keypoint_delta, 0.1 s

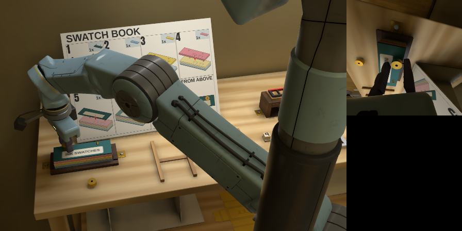R -286 707 801, 0 100 0, -61 0 80, 31. Base. Camera 763, 0 62 79, 100 0 0

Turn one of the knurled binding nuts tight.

R497500494514501520483500482
